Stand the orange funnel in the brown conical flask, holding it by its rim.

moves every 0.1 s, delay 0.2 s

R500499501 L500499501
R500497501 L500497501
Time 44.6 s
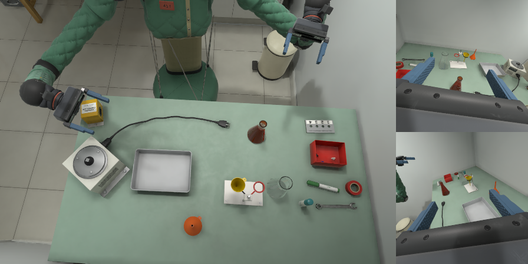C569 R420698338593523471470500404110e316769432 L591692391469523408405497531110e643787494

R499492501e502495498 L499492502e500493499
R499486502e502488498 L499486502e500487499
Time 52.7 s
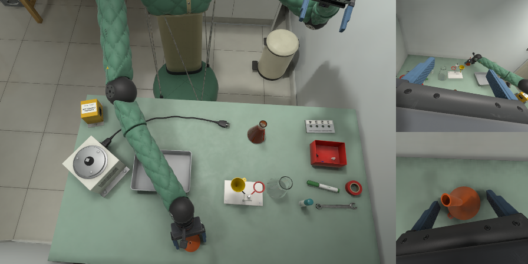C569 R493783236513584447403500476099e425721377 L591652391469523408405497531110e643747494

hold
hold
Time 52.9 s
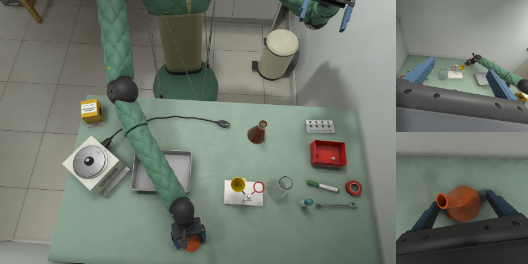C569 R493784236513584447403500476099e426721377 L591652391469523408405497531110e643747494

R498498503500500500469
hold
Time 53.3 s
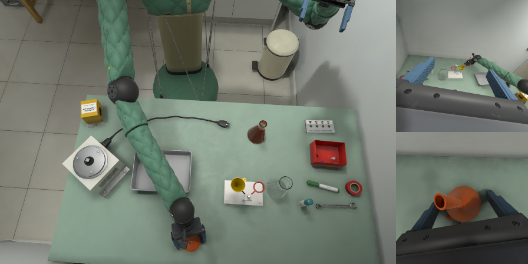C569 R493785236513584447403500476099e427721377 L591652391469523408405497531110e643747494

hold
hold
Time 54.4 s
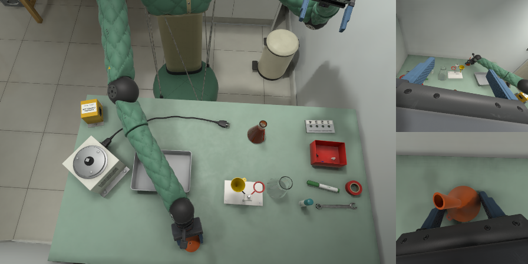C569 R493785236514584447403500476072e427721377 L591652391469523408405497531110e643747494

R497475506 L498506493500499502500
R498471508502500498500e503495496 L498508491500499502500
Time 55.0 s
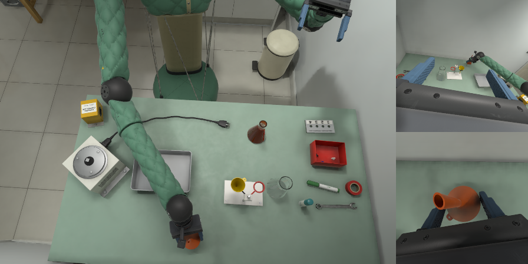C569 R494770240517587453403506477071e421721377 L591657385469522407405493530110e640750494

R520465530518501490500 L498510487500499503500
R522469531517501490500 L498510487500499504500
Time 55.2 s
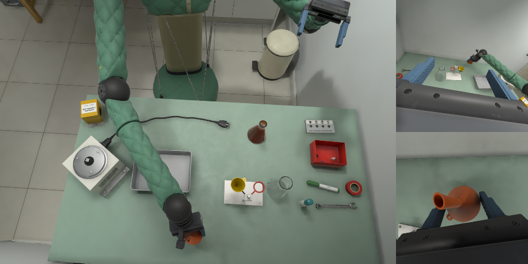C569 R497762245523590463404515478071e419718375 L591660382470522407405490528110e638753493

R523472532517500490500 L498511488500498504500
R523474532518500490500 L497511488500498504500
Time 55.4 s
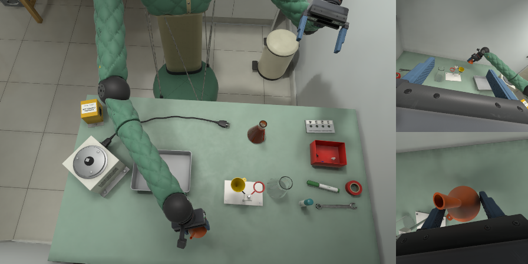C569 R501755251529592474405524482071e420716375 L591662379470521407405488528110e636754492

R523476531518500490500 L497510487500499504500
R524477531517500490500 L498510487500498505500
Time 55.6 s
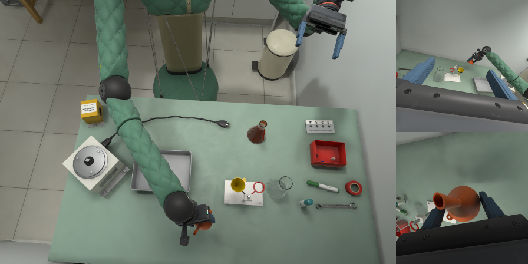C569 R506750257535592485407533485071e421715374 L590665376471520407405485527110e634757492

R524479530517501490500e526495501 L498510488500498505500
R524480531517501490500 L497510488500498504500
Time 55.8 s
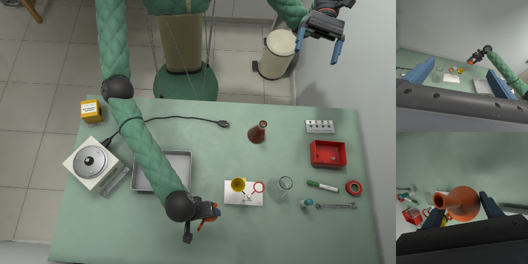C569 R511745264542591497410541490071e424714374 L590668372471519406405481526110e632759491

R524481531517500490500 L496510487500499504500
R523480530517500490500 L496510487500499504500
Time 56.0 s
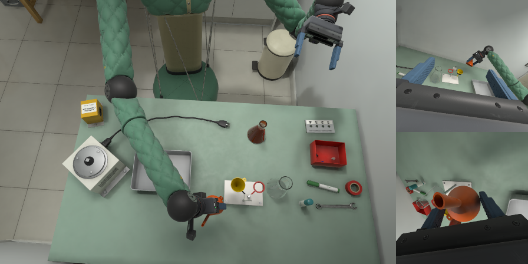C569 R516741270549587507413549497071e427715375 L590670370471518406406478524110e629762490

R524481530517500490500 L496511487500498505500
R523482530517501490500 L496510488500498505500
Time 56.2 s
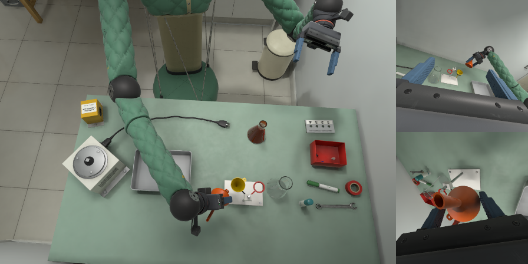C569 R522737276555582518416555504071e430716375 L589673366472517406406475524110e627764489

R523482529517501490500 L496510488500498504500
R523481529517500490500 L495510488500498504500
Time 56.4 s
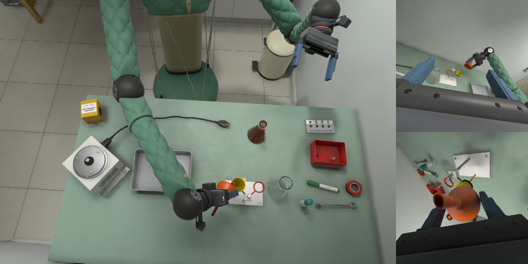C569 R527733282560575528421560511071e433717376 L589675363472516405407471522110e624767487

R523481529516500490500 L495510488500498504500
R524481530517501490500e526506509 L494510487500499504500
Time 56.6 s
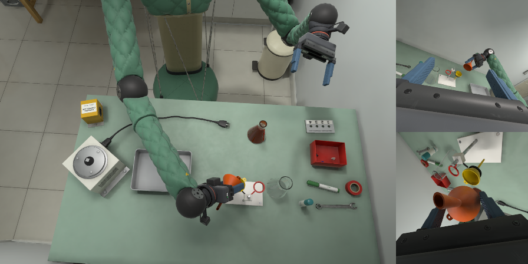C569 R532730288566566536425563519071e436720378 L588678361473516405407468521110e621769486

R523480529517501490500e524506509 L494509488500499504500
R524480529517500490500e516504507 L494510488500498504500
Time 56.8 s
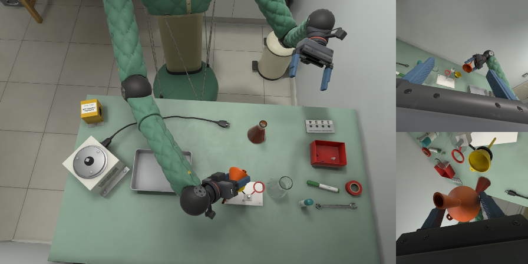C569 R538726294570557543430566528071e439722379 L587681357474515405408465520110e617771485

R523480529516500490500e511505505 L493510488500498504500
R523479529517501489500e510507506 L491509488500499504500
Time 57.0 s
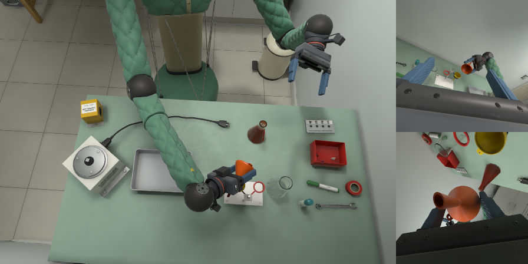C569 R543722300574546549435567537071e443726382 L586683355474514404409462519110e614773484

R524478530517501489500e515510509 L490509489500499504500
R525478531517500490500 L489509490500498504500
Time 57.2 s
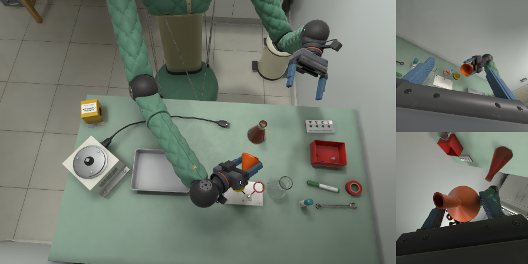C569 R548718306577534554440566545071e444729384 L585685352475513404410460518110e611775482

R527477532516500490500e520513514 L488508490500498504500
R528477533516501490500e516514514 L486507491500499503500
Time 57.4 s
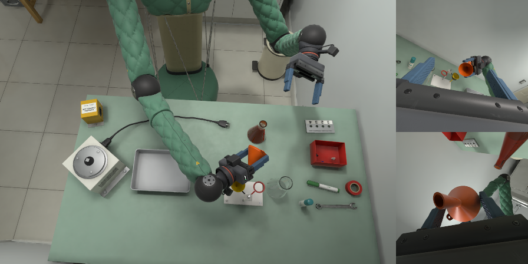C569 R554714312580521556445564553071e446732387 L583688349475513404411457517110e607777481

R526478532516501490500e518515516 L486506493500499503500
R524478530515500491500 L486504494500499503500
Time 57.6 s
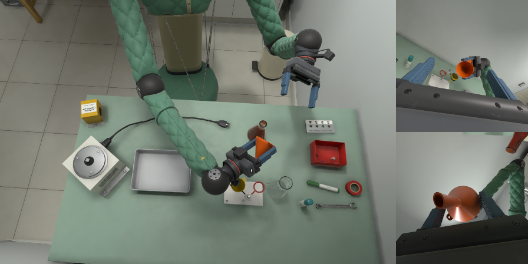C569 R560709319581509558450561561071e450737390 L581690347476512404413454516110e603779479

R520482525511500493500e516508512 L488503496500499502500
R516486520508500495500e507503505 L491502497
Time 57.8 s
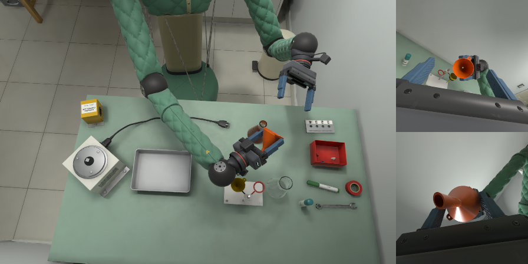C569 R566705326581496558454557568071e452741394 L578691345477512403413452515110e600781478

R508491511505500497500e502498500 L494500499
L497498500500500500500
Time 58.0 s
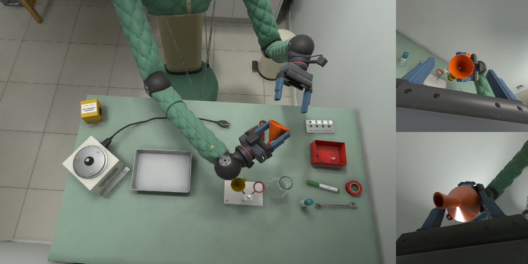C569 R570701331581488557456553572071e456745398 L576692344477511403414451515110e597782477

hold
hold
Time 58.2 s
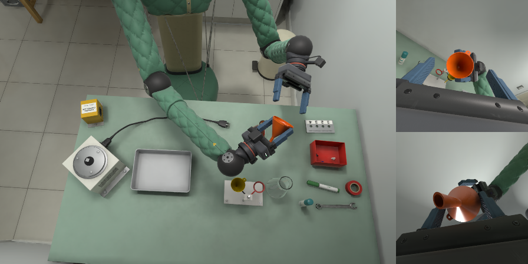C569 R572700332581485557457552574071e455746399 L575693344477511403414451514110e596783476

hold
hold
R498498502 L498498502
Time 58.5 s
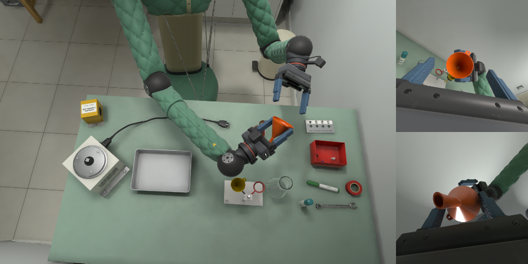C569 R572700332581485557457552574071e455745399 L575693343477511403414451514110e595783476

L497497503
hold
hold
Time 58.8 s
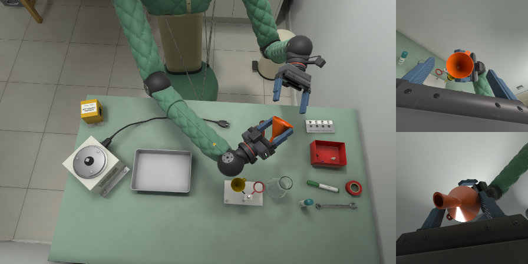C569 R571700332581485557457552574071e455746399 L575693344477511403414451514110e596783476

L499498500
L497500496
L495502490500500501491
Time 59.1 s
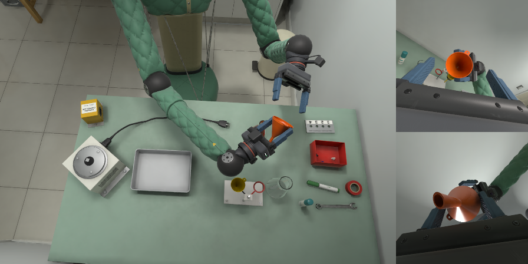C569 R571700332581485557457552574071e455746399 L575692344477512403414451514110e595783476

L492505485
L491506482501500500500
